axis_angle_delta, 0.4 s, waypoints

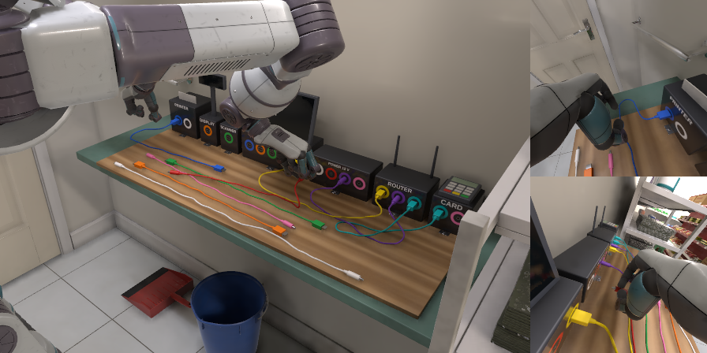R 704 -200 65, 23 -18 -96, -5 -98 17, 0, tips 21 52 135, 26 75 138, 9 56 79. L 630 353 110, 27 5 -96, 12 -99 -2, 13, tips 24 -35 133, 26 -82 135, 9 -54 93. Base. Camera -223 -839 730, 66 55 -51, 64 -77 0

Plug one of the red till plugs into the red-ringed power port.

right position: 1.0 2.3 -4.0; rotation: 1.00 -0.01 0.04 7.6; thumb: 0.7 2.1 -1.3; index: 0.4 -2.1 -1.2; middle: 0.0 0.0 0.0
left position: 0.0 0.0 0.0; gripper: 1.3; thumb: 0.0 0.1 0.0; index: 0.0 0.0 0.0; middle: 0.0 0.0 0.0
base: 0.0 0.0 0.0
